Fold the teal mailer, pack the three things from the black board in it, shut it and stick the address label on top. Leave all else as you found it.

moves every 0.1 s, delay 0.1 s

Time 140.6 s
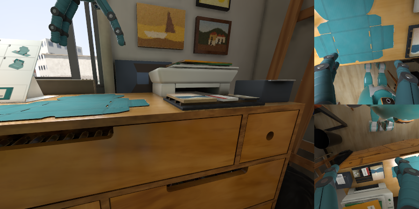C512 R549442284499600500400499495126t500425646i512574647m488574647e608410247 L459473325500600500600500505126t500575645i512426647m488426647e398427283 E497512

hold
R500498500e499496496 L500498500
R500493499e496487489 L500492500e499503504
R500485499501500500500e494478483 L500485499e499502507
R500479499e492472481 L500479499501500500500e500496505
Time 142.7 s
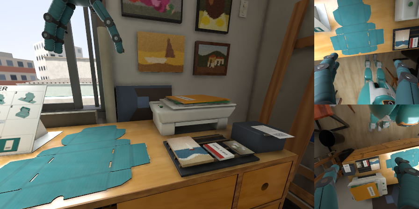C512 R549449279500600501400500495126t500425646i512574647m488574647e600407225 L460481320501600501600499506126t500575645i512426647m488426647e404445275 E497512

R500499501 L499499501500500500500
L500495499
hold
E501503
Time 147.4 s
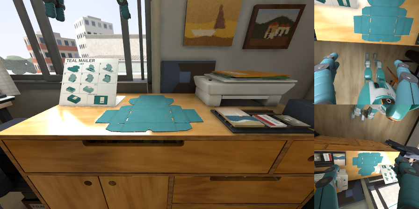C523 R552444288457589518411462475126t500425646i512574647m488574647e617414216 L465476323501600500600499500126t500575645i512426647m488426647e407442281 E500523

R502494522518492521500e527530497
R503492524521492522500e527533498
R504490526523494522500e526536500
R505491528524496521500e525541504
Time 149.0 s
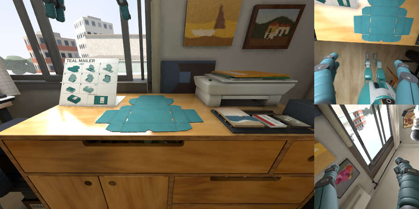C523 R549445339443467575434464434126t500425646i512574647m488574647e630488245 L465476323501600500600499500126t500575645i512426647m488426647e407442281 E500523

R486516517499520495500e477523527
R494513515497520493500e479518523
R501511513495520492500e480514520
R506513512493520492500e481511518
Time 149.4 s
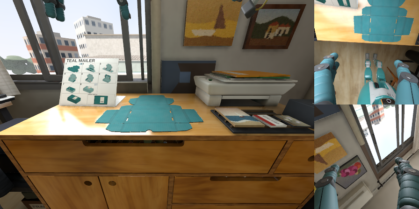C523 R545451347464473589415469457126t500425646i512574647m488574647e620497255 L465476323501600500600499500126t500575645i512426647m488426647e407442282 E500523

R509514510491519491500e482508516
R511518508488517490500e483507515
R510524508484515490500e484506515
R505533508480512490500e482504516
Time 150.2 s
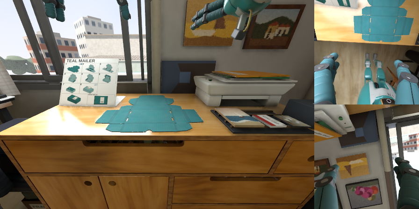C523 R546481355496530595401487499126t500425646i512574647m488574647e605500269 L465476323501600500600499500126t500575645i512426647m488426647e407442282 E500523

R475548497474495497500e484494514
R477541494477495499500e486494511
R479538492480495499500e489495509
R481531491483495500500e491495508
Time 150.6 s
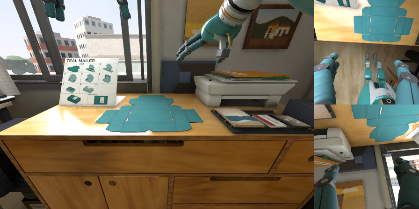C523 R535502353490563577401490496126t500425646i512574647m488574647e598498275 L465476323501600500600499500126t500575645i512426647m488426647e407442281 E500523

R485527491484496500500e492496507
R487521492487497500500e492496507
R490517492489498500500e494496505
R492514493491499500500e495497504
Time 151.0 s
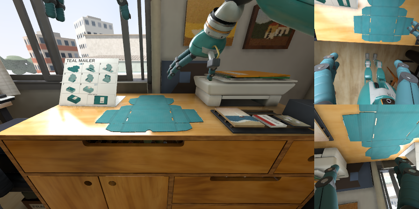C523 R528514348487578562401489492126t500425646i512574647m488574647e595497277 L465476323501600500600499500126t500575645i512426647m488426647e407442282 E500523

R494510495493499500500e496497503
R496508497495499500500e498499502
hold
R499501499
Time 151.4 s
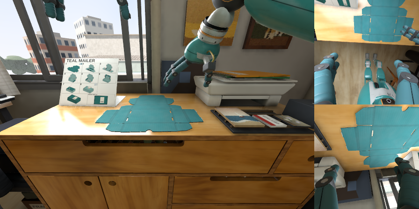C523 R526518346486583554401489492126t500425646i512574647m488574647e594496278 L465476323501600500600499500126t500575645i512426647m488426647e407442282 E500523

hold
R500500500
hold
hold
R494518519 L504518520507500499500t500498500i500502500m500502500e500499500
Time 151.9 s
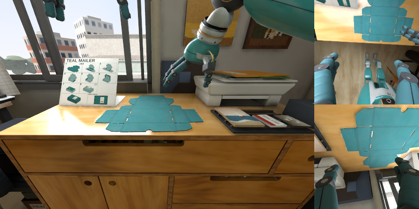C523 R526518346486583554401489492126t500425646i512574647m488574647e594496278 L465476323501600500600499500126t500575645i512426647m488426647e407442282 E500523

R488536538 L508535539513501498500t500490500i500510500m500510500e502507503
R486545546 L509543547516501498500t500488500i500512500m500512500e504517507
R486541545 L510542548517501498500t500489500i500511500m500511500
R489539536 L511543547517502498500t500492500i500511500m500511500
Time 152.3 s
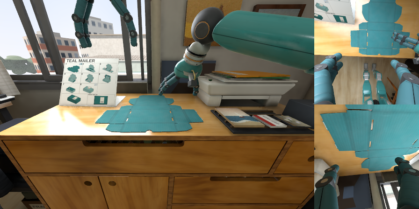C523 R521533362486583553401489492126t500425646i512574647m488574647e586499280 L469491338503598518600497498112t500565646i512436647m488436647e408445283 E500523

R492532526 L511542547517502498500t500494500i500509500m500509500
R496521514 L510542547517501498500t500494500i500504500m500504500
R499513505 L510543547517501498500i500499500m500499500
L511542547517501497500t500497501i500506500m500506500
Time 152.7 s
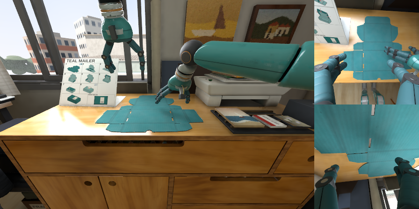C523 R518545371486583554401489492126t500425646i512574647m488574647e575501283 L473509359506591541600495495095t500557646i512445647m488445647e412456287 E500523

R500501500500500501500 L510543546517501497500t500502500i500502500m500502500
L507546544517502498500t500499500i500501500m500501500
L504548539517502498500t500485499i500509500m500509500
R500500500 L498548528515501498500t500498499i500500499m500500499
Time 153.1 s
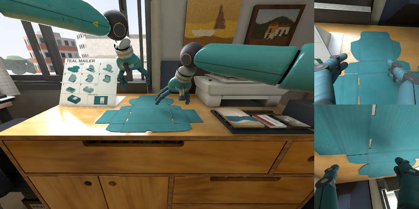C523 R518546371485583554401488492126t500425646i512574647m488574647e575502282 L477530381511577563599493491088t500553646i512448647m488448647e420474290 E500523

L494545515512501498500t500495500i500505500m500505500
L495532506507500499500t500506500i500495500m500495500
L498518502503500500500t500504500
L500507500
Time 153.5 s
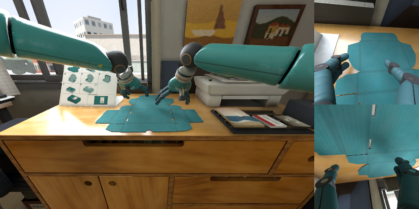C523 R518546371485583554401488492126t500425646i512574647m488574647e575502282 L475544385512570571599493490085t500552646i512450647m488450647e421483289 E500523

hold
hold
L500500500
R500501499 L501501500
R499507498 L503507497
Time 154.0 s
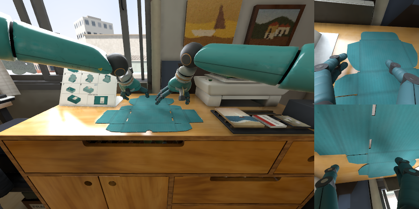C523 R518546371485583554401488492126t500425646i512574647m488574647e575502282 L475545385512569571599493490090t500554646i512447647m488447647e421484289 E500523

R499513497 L504514495
R499512498 L503515496
R499506500 L501510499
R499501500 L500505500
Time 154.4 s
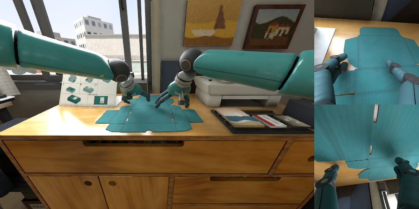C523 R518550370485583554401488492126t500425646i512574647m488574647e574504281 L477550383512569571599493490090t500554646i512447647m488447647e422487288 E500523

R500501499 L501504499
R500502496 L505503496
R500503491 L510503491
R504502481 L513503482m500502500
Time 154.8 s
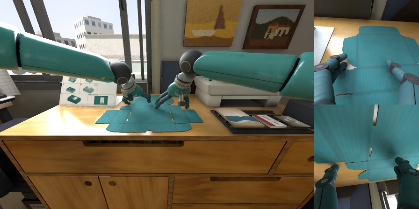C523 R517551368485583554401488492126t500425646i512574647m488574647e576505281 L479551382512569571599494490091t500554646i512447647m488445647e423488288 E500523

R508502473 L512503473
R509502469500501500500 L511503469m500504500
R508502469 L510503468499501499500
R509502469499501500500 L510503469m500504500
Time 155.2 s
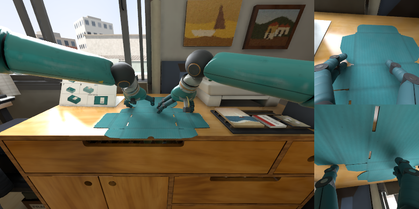C523 R521551356486583554401488492126t500424645i512574647m488574647e585509275 L483551370512569572599494489091t500554646i512447647m488446646e418489287 E500523

R509502469 L510503469
R509502469 L511503469
R508502472 L510503471
R505502483499501501500 L506503481m500503501
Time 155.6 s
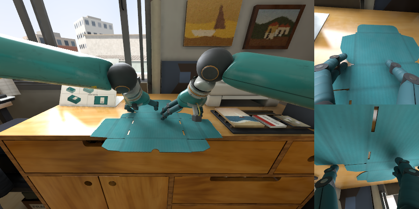C523 R524551343487583554401489492126t500424645i512574647m488574647e593512269 L487551358513569572599494488090t500554646i512447647m488447646e415490285 E500523

R502502494t500501501
hold
Rt500502501
L499500498499499497500t500496500i500503500m500506501
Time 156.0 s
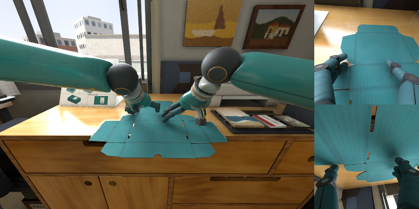C523 R525551341487583554401489493126t500424646i512574647m488574647e594513269 L488550356512569571599494488090t500554646i512447647m488447646e415491285 E500523

R501499501t500502500 L492485493498493492500t500488500i500511500m500513501
R501495502 L486470485497486485500m500512500
R502492502 L496471471497480480500i500511500m500511500
R500491503498501500500t500499500 L510483457496477477500t500495500i500512500m500511500
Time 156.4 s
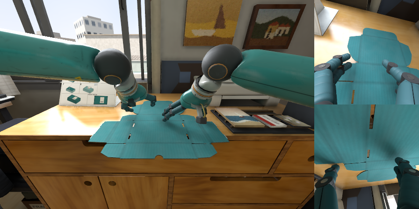C523 R525549342487583554401488493126t500426646i512574647m488574647e595512269 L485541349513569571597475507068t500543646i512457647m488459647e408490282 E500523

R493496508487504497500 L517490452495476476500t500496500i500512500m500512500
R485499514475507494500 L514491454495476477500t500495500i500512500m500512500
R482500514472507494500 L508495460496478480500t500489500i500505500m500506500e506522494
R483500510475506495500 L504498464497481482500t500488500i500506500m500505500
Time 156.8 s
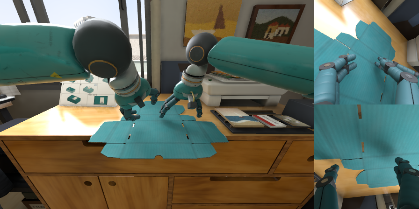C523 R520548346495596528400494503126t500425646i512574647m488574647e579504280 L490537329512570570575447540050t500537646i512470647m488471647e409501279 E500523

R486500509479505495500 L503499463497483483500t500497499i500503499m500504499
R490502508484504496500 L503502458496481481500t500489497i500513497m500512497e504516493
R493506506488503497500 L502510452495477479500t500496499i500503499m500503499e505509497
R497508503493502498500 L502517453495476478500t500487497i500508498m500507498e506498503
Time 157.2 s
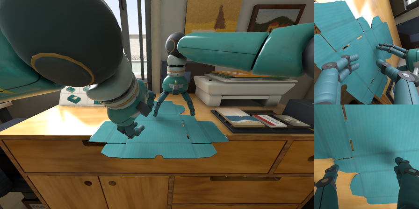C523 R516549348501600503400501509126t500425646i512574647m488574647e563496287 L491537313512571570547434559034t500528645i512476646m488478646e410507276 E500523

R500508501 L503523458496478478500t500501501i500496501m500495501e508481513
R502510500 L504531474497485486500e513468522
R501510500 L505536493498493494500t500505502e519465523
R501510500 L503526513i500498501e513472516
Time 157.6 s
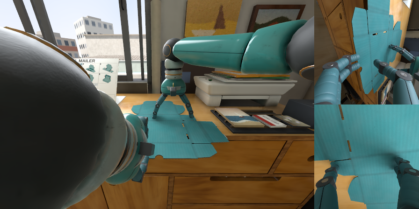C523 R515552348502600500401502510126t500425646i512575646m488575646e557494287 L493551299511571569512430570035t500526645i512475646m488475646e416497283 E500523

R500510500 L500509525e502481508
R500509500 L499488520497500501500e496481505
L499470510496500501500e496476506
R500508500500501497500i500498501 L500462507494500500500e495471506
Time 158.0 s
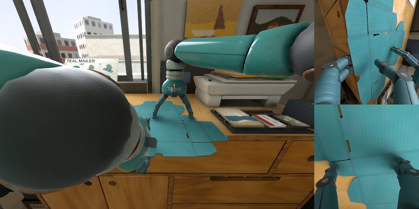C523 R515552349500600500400500510126t500425646i512575646m488575646e558495287 L493547306511574567512432573037t500527646i512473647m488474646e416488287 E500523

Rm500498501 L501461508493500501500e495470506
L501460514494500501500e496468504
Rt500501500 L500462519494500501500
L500464523494500501500i500502499
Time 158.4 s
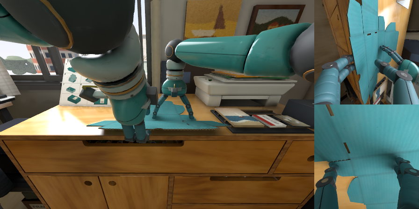C523 R515552349499600500400499510126t500424645i512575646m488574646e558495287 L493531311510580560513440579037t500527646i512472647m488474647e414475288 E500523

Ri500498501 L501469524494500501500i500503499
R501498497505501496500 L501489510496500500500
R502485493511500496500m500498501 L499514491i500504499
R502475489515500497500 L499528479
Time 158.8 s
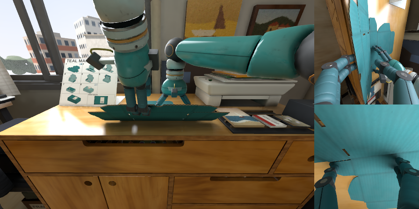C523 R515551348501600505401500510126t500425645i512575646m488574647e560496287 L493525315509583554513445582037t500527646i512473647m488474646e414469288 E500523

R502472482517500498500i500498501m500501500 L499530476i500503499e503518500
R502478473518500499500i500499500 L498531476499500501500i500501500e504517499
R497492468519499499500i500501499 L496521477497500501500i500499500
R491506465520499499500 L493504477496500501500
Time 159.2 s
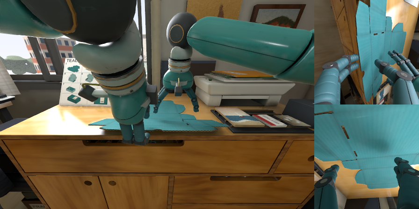C523 R516540340503595532401499510126t500425645i512572647m488574647e575501283 L492537305509584554514446583036t500527646i512475646m488474646e414477288 E500523

R490517470518499499500 L488487489494494494500
R494518480515499500500i500501500 L483470510491486483500
R498517489514500500500 L480471529488481476500
R499517493516500500500 L480483542488479474500e456496475
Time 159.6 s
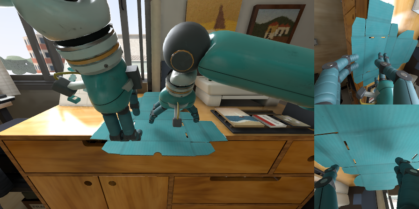C523 R513546329503583555400498509126t500425645i512574646m488574647e581509277 L487529305516587546494454589036t500527646i512474646m488474646e406476285 E500523

R500516495516499500500 L480495549488479474500e464503476
R500513497513499500500 L478501549489480475500
R500512499512500500500 L473506546489479475500
R500513499511500499500 L467512542489479474500
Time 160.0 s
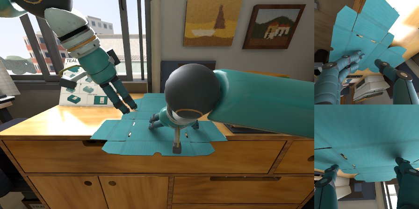C523 R513551328502567574400495508126t500425645i512575646m488574647e585517270 L476528327538584538449485585036t500527646i512474646m488474646e387478272 E500523

R500515498508499498500 L464517539490480474500
R500516498505499497500i500498501 L463519538490479475500
R500516499502500497500i500498501 L465519538489479475500
Ri500498501 L468518538489479475500
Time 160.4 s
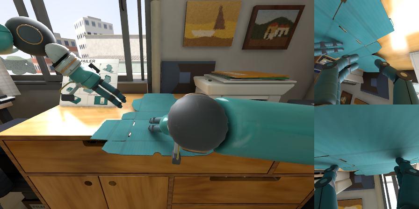C523 R513551328501557582401493507126t500424645i512575646m488574647e586519268 L461535344556573539426523564036t500527646i512474646m488474646e381487264 E500523

L481517539489479475500
Ri500498501 L499517540489479475500
L518516539490479475500
Rt500502501i500498501 L529514538489479475500
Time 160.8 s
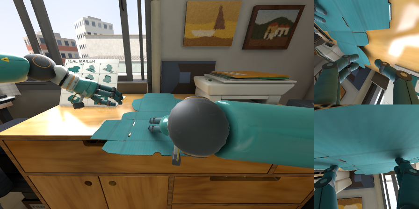C523 R512551328501557582401492507126t500424645i512574646m488574647e586519268 L460542361567556548427560533036t500527646i512474646m488474646e389500266 E500523

L528511530491483480500
L521506520495489486500
Rt500503501 L511502511498494493500
hold
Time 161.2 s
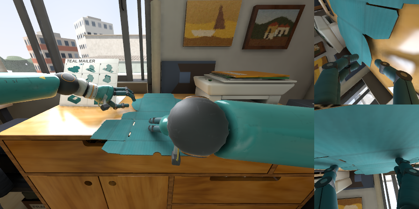C523 R512551328501557582401492507126t500424645i512574646m488574647e586519268 L468546369570546555438577514036t500527646i512474646m488474646e398506270 E500523

Rt500503502 L501500502
Ri500497501 L500500501500500500500
hold
L503502504
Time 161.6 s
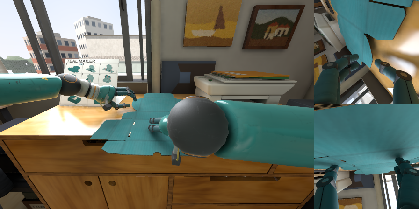C523 R512551328501557582401493507126t500424646i512574646m488574647e586519268 L469546370569546556438578513036t500527646i512474646m488474646e399507270 E500523

Rt500504501 L508505508500501500500
Ri500497502 L514505508500502500500
L521502504
L519494499501503501500
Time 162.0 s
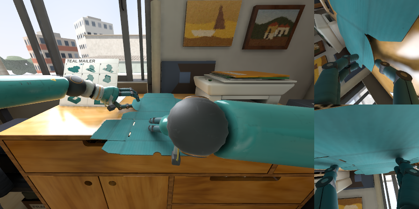C523 R512551328501557582401493507126t500424645i512575646m488574647e586519268 L475547371570546554439578514036t500527646i512474646m488474646e404508273 E500523

L512483495503506502500
L505476491507512503500
Ri500496502 L501476487513519505500t500499500
Rt500504502 L498480485517523508500
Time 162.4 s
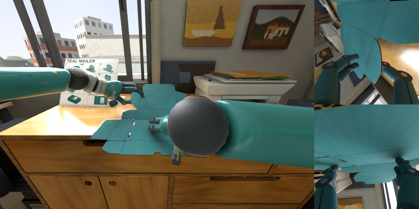C523 R512551328501557582401493507126t500424645i512575647m488574647e586519268 L478538367577544547439572534037t500528646i512474646m488474646e402506273 E500523

L497483485521524509500
Rt500505502i500496501 L496486483523525508500
L496489480523525506500t500498499
Ri500495501 L495490479523525504500
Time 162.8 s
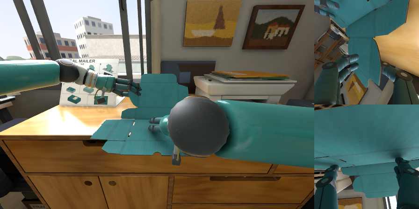C523 R512551328501557582401493507126t500424645i512575647m488574647e586519268 L477532360585541533449550570038t500529646i512474646m488474646e400506272 E500523

L494491477524525502500t500497499
L493493475524525501500
L493495473524525500500t500496499
L493499472525523499500
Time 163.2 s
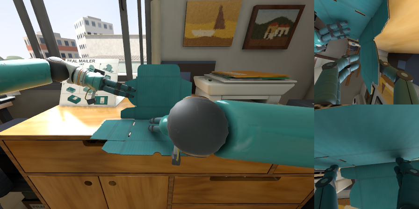C523 R512551328502557582401493507126t500424645i512575646m488574647e586519268 L474528347593535510484514598038t500529646i512474646m488474646e399508269 E500523

L494503470527521498500t500496499
Rt500506502 L495508469529518498500
Ri500494503 L496513469532514499500t500496499
L496517471532511500500
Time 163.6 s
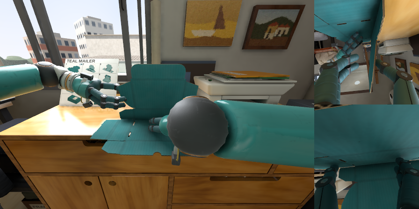C523 R512551328502557582401493507126t500424645i512575646m488574647e586519268 L472530333595531500510471595036t500527645i512474646m488474646e395514262 E500523

L496520473532511500500t500496500
Ri500493503 L497521479528510500500
Rt500506502 L498519485523508499500
L499513491515505500500t500498500
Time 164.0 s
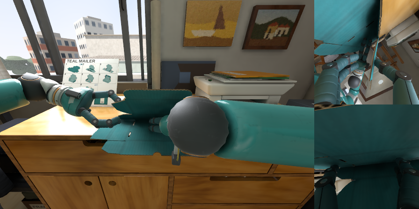C523 R513551328501557582401493507126t500424645i512575646m488574647e586519268 L470538323595531500522434572035t500526646i512474646m488474646e393521252 E500523

L499506497506502500500
Ri500493503 L500502501
Ri500492503 Lt500499499
R500516500497500497500 Lt500500499
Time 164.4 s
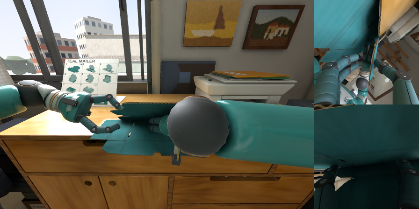C523 R513551328501557582401493507126t500424645i512575647m488574647e586519268 L470540321595531500523430568035t500526646i512474646m488474646e392522251 E500523

Rt500507503
hold
hold
hold
Rt500508503 L499502503
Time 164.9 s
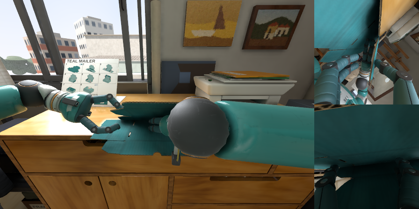C523 R512551328501556583401492507126t500424645i512575647m488574647e586519268 L471540321595531500523431568036t500527645i512474646m488474646e393522251 E500523

Lt500500501
Ri500492502
L500501502
hold
Ri500491503 L501498503498500500500i500503500m500504500
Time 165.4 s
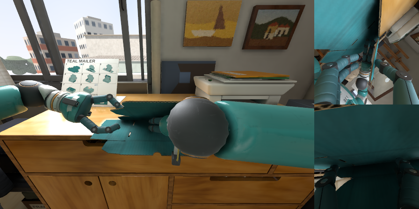C523 R512551328502556583401493507126t500424645i512575646m488574647e586519268 L470540322595531500523431568037t500527646i512474646m488474646e393522252 E500523

Rt500509503 L505485509486496500500i500504500m500505500
L510470516474491500500
L516462521470490501500i500504500m500505500
L520462523472491500500i500504500m500505500
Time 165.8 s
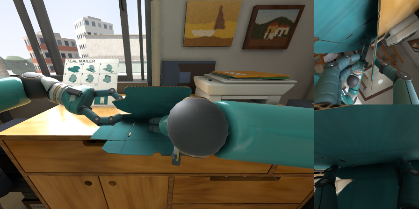C523 R512551328502556583401493507126t500424645i512575646m488574647e586519268 L473533325595531500518445582033t500527646i512477646m488478646e393518256 E500523

Ri500490504 L521461525474492500500i500504500
L520462527476492500500i500504500m500505500
Rt500509503 L517461528480493500500i500504500m500505500
L513465527483494500500i500504500
